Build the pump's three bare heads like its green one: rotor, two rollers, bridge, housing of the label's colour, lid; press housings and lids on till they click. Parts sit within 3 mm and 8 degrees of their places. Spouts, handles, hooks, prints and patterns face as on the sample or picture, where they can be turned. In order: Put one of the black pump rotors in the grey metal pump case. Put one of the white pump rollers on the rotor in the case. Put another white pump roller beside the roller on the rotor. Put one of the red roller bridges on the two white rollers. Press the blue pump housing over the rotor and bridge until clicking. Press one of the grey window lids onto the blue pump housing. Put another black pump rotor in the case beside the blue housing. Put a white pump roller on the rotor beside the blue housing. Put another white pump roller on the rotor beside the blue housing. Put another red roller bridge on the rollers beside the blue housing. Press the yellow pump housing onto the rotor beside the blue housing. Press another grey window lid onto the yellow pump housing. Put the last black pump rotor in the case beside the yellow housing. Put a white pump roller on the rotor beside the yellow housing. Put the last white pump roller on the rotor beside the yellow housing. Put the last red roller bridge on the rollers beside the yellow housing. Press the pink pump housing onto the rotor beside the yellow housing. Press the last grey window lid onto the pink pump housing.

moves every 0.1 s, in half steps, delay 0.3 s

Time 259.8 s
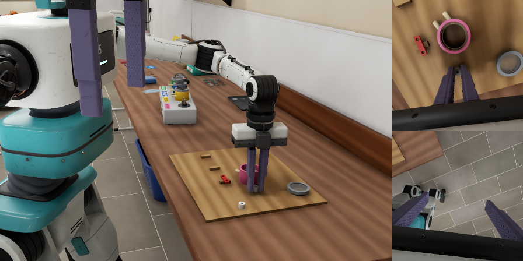C521 R475537379500600500477500403128e405494365 L540625483500600500599500513015e511553554

L472474601e470482597
L473484605
L473488605
L473488605
L471486607
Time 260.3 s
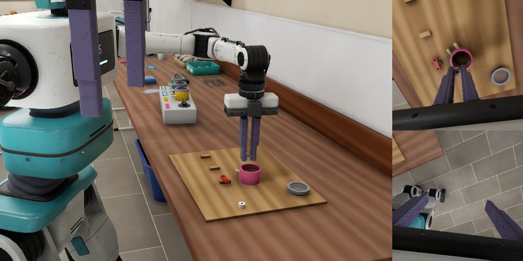C521 R475536379500600500477500403128e405494365 L534611504501600499599499513015e505547577

L471488607
L471488605
L471486603
L469486603
L467488603
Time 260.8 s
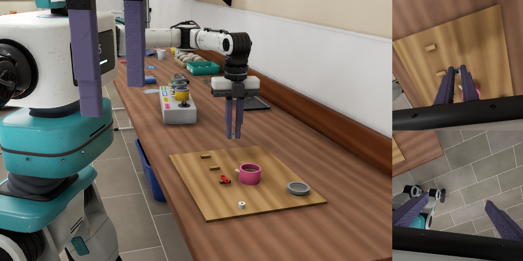C521 R475537379500600500477500403128e405494365 L527608533501600499599499513015e487545601

L465488603
L465486601
L465486601
L463488601
L461488601e408492520
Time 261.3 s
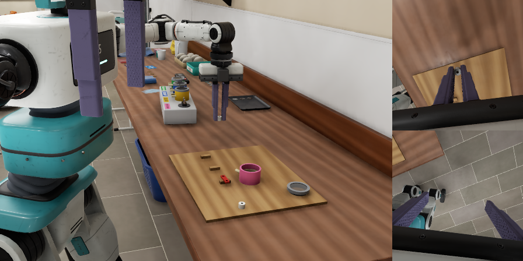C521 R475537379500600500477500403128e405494365 L518604562500600499599500513015e461542616

L458486599e412498512
L458486599e418502506
L456488599
L456488599
L458486599
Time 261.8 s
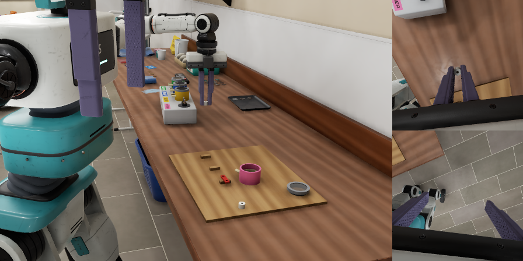C521 R475536379500600500477500403128e405494365 L507600590500600499599500513015e436540621

L458486599
L458488599
L460496593e464502493
L466506581e476504495
L479518549
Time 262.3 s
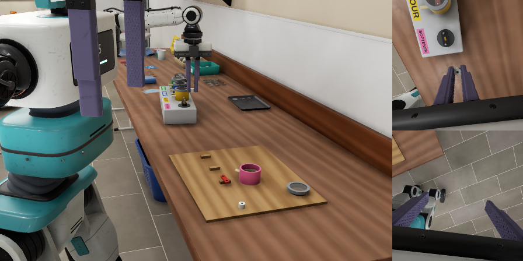C521 R475537379500600500477500403128e405494365 L495596618500600499599500513015e419539619

L492524518
L500516504
L500506500
hold
hold
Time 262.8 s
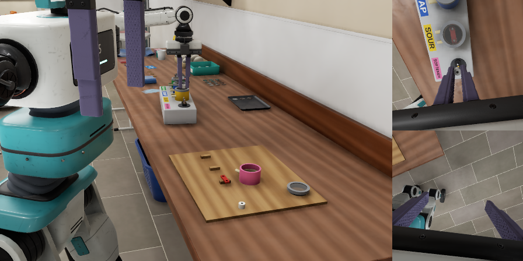C521 R475537379500600500477500403128e405494365 L489600632500600500599500513015e416539618

L502510500
L502522500
L500532498
L500534498
L500530500
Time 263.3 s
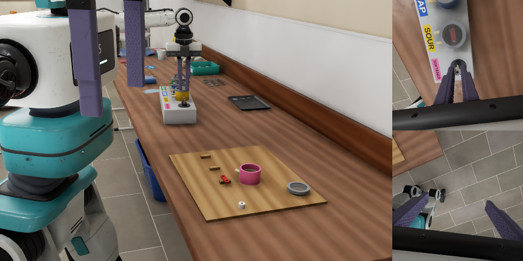C521 R475537379500600500477500403128e405494365 L489602632500600500599500513015e416539618

L500522500
L500518500
L500516500
L500516500
L500514500
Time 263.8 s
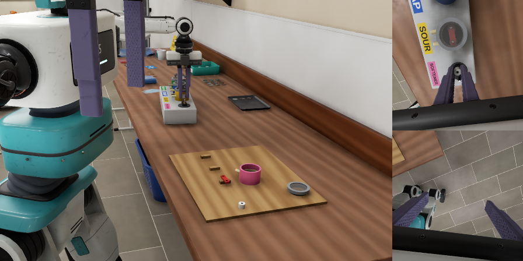C521 R475536379500600500477500403128e405494365 L489610632500600500599500513015e415540618

L500508500
hold
hold
L500502500500500500510
hold
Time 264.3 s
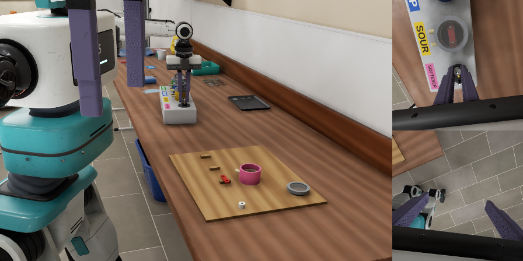C521 R475537379500600500477500403128e405494365 L489613632500600500599500513015e416540618

hold
hold
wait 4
L500486500
L500470498500500500504e500504500
L506448486e500506500
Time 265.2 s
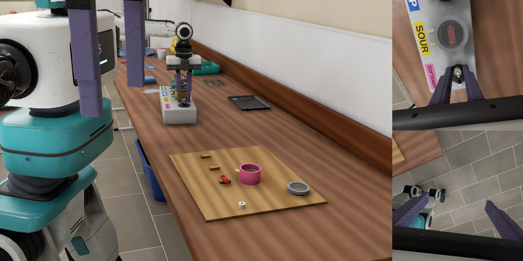C521 R475537379500600500477500403128e405494365 L489613632500600500599500513025e416540618

L513434470
L526450439
L536476411
L542494401
L543502399
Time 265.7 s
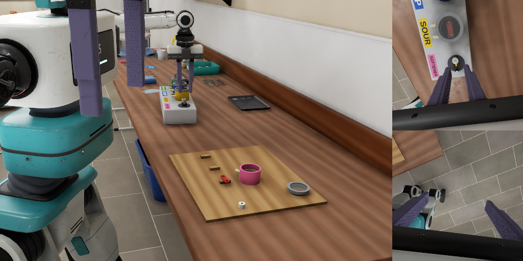C521 R475536379500600500477500403128e405494365 L492600625501600500599499513029e417540619

L543506397
L543508399
L543508399
L541508399
L541508399
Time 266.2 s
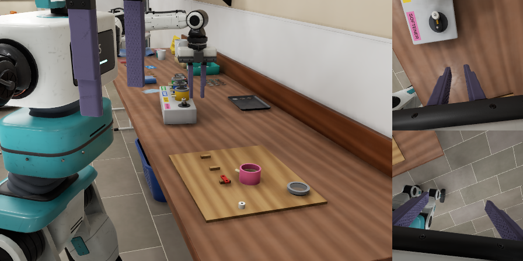C521 R475537379500600500477500403128e405494365 L504600597500600501599500513029e433539621

L541508399
L539510399
L537510397
L533510395
L529508395e591506456
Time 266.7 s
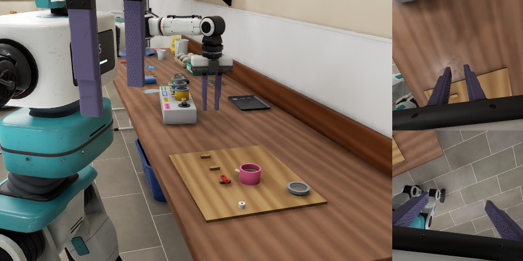C521 R475536379500600500477500403128e405494365 L515603568500600500599500513029e459541617

L527508395e587500450
L523508393
L519510393
L515510392
L511510392
